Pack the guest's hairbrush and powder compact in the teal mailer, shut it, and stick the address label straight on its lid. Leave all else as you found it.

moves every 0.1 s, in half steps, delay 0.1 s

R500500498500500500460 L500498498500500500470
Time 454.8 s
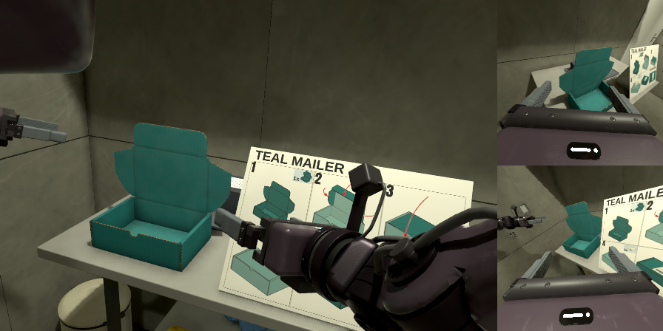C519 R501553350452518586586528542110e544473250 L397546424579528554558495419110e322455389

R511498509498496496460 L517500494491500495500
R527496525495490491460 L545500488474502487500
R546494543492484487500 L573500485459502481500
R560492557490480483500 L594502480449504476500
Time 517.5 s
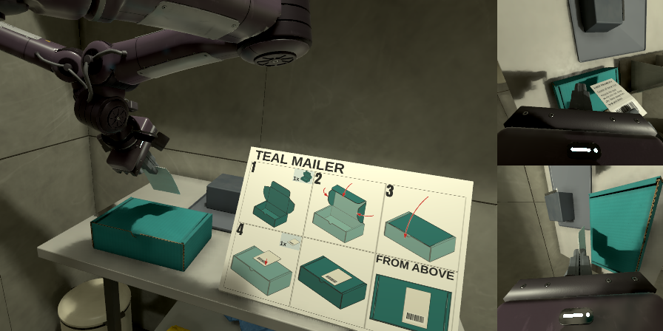C519 R446569426521571567479571432000e500490359 L433576449550587502575459448000e335485420

R492538481 L554530468
R491534473 L565536463
R491538469 L563538461
R489542471 L553538462502498498500
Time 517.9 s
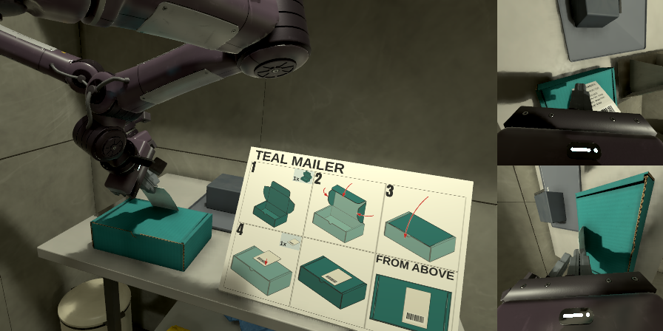C519 R445578422521571567479571432000e500493359 L445584442549587501574459448000e347492418

R491540477e486502515 L531536471
R492538483 L512530481
R493532491 L501524490
R495528493500500500512 L497522494
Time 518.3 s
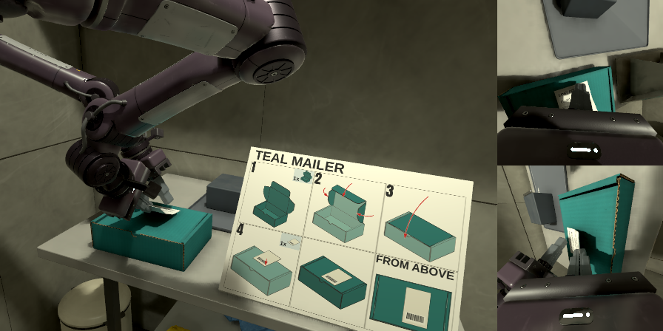C519 R443587418521571568479571432000e497494362 L452591436550587503575458448000e352497416

R498516496 L496512496
hold
hold
hold
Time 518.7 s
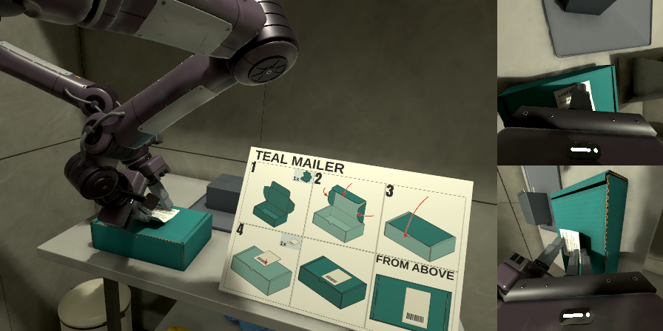C519 R443590418521571568479571433010e496494363 L452593436550586503575458448000e352498416

hold
R498498496
R494494485
R491490475
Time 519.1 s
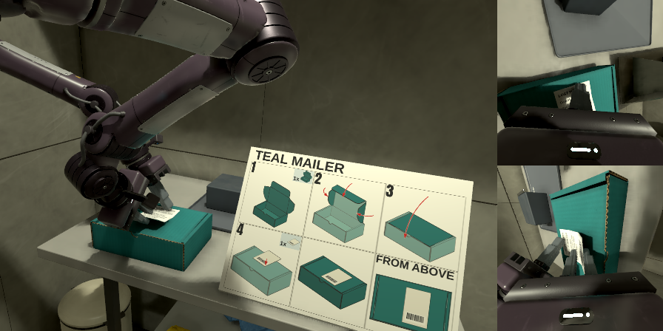C519 R443590417521571568479571432012e496494363 L452593436550586503575458448000e352498416

R489488469
R496488465
R529484457498500500500e522464484
R564478453494500501540
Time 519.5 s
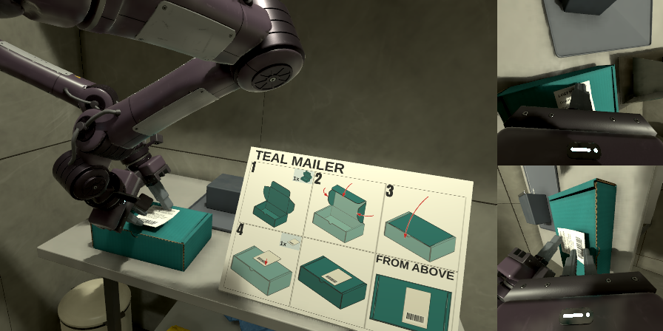C519 R443588410521571567479570432012e500493359 L452593436550586503575458448000e352498416

R581470477489500505540e556426432 L496488496
R584466505483500506540e570464397 L495476487
R582466523479500506540e556494398 L488478460
R577466531481500506540 L479492439
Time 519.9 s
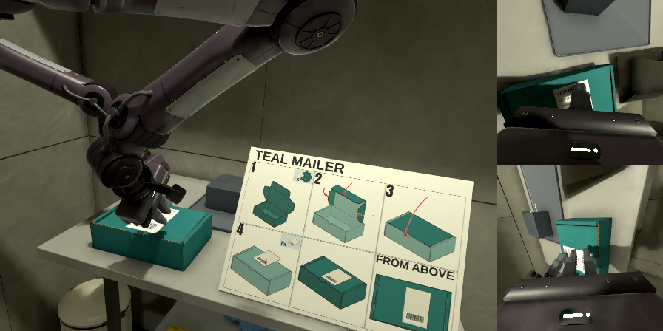C519 R461581407518578560477562425020e512483340 L451590434550587503575458448000e349496417

R559472529483500504540 L481514454
R540478523488500503540 L490528481
R521488512494502501540 L494524495
R506496503498502500539 L498504498
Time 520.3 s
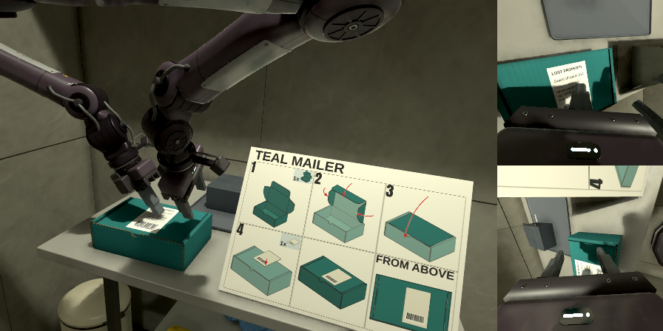C519 R473576412515585551475553419078e514480334 L449594426550587503575458448000e347498417

L498488496e504490500
L495472489e498480504
L488474464e487486505
L478492441
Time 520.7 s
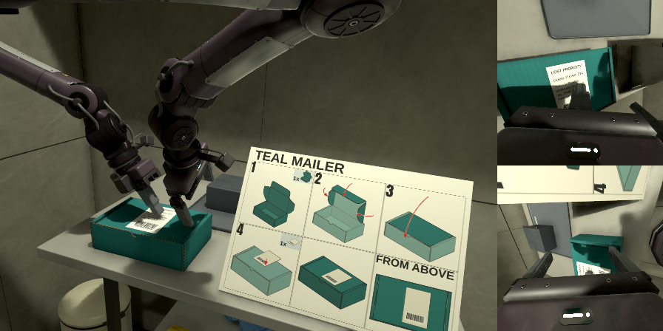C519 R473576413516585550474552419110e514480335 L448590424550587503575459448000e345495418

L483516454
L492532479
L499524494
L498506500
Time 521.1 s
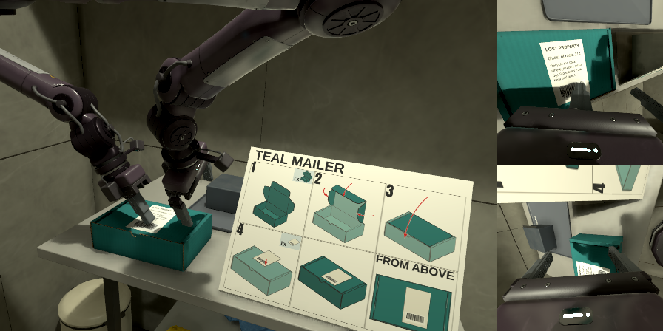C519 R473576412516585550474553419110e514480335 L446594416550586503575458448000e344498417

L498482500
L494454501500500500540
L483430510500500500540
L466420518500502500540
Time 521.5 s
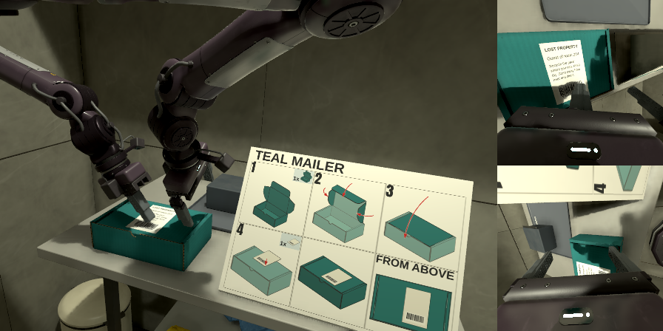C519 R473576413516585550474553419110e514480335 L445588417550587503575458448000e341493419

L453420525500502500540
L448424530500500500540e449452502
L446428532498500500540e446452500
L446428532498500500540e446454494
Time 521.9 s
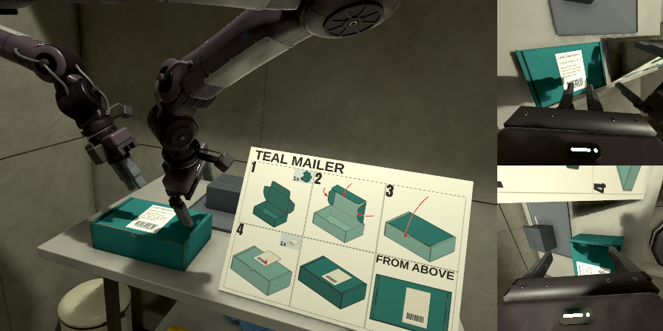C519 R473576413516585550474553419110e514479335 L436572422550587503575459448031e331485420

L446428532500500500540
L446426530500500500540
L446428530500500500536
L451434529
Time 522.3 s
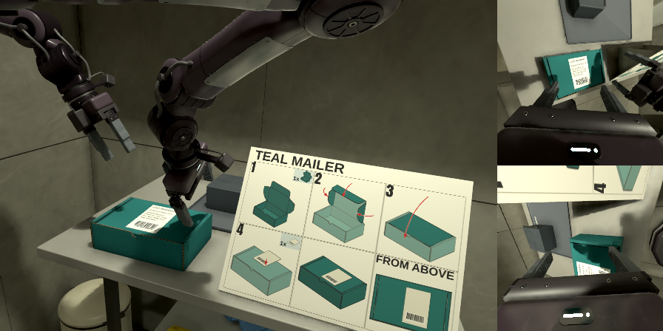C519 R473576413516585550474553419110e514480334 L425556430550586502575458448088e318475417

L461448524
L474462515
L485482506
hold
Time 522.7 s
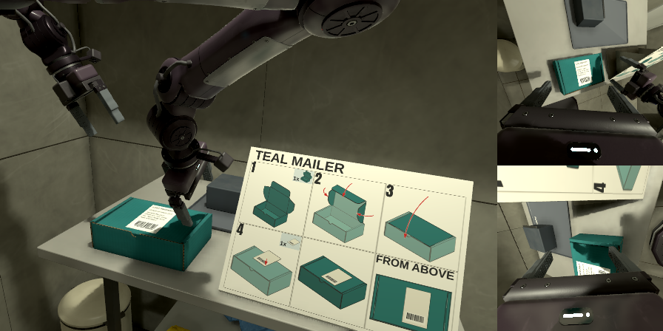C519 R473576413516585550474553419110e514480335 L416544436551586503574458448110e309470414

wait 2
L498498498
hold
R498500500
L498498496
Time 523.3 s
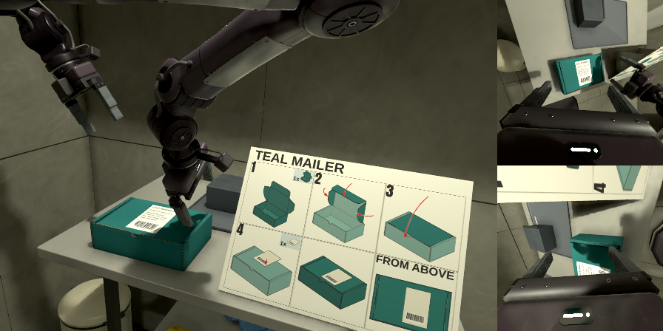C519 R473576413516585550474553419110e514480335 L416544436550586502575458448110e309470414

hold
L498498498
hold
hold
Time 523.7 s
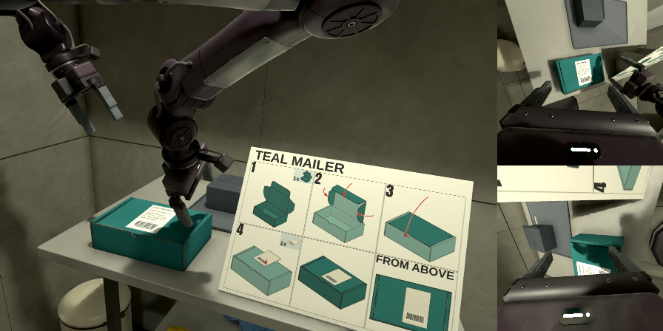C519 R473576413516585550474553419110e514480335 L416544435550586502575458448110e309470414

hold
hold
hold
hold
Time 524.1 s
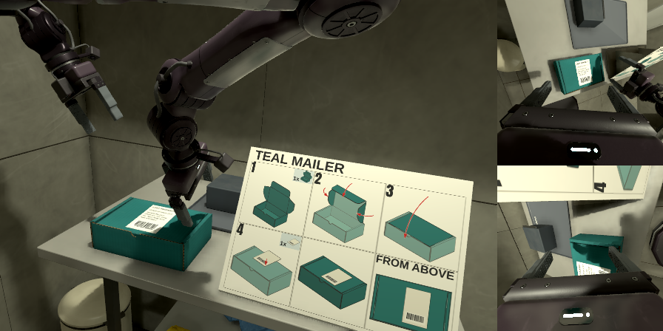C519 R473576413516585550474553419110e514480335 L416544436550586502575458448110e309470414

done
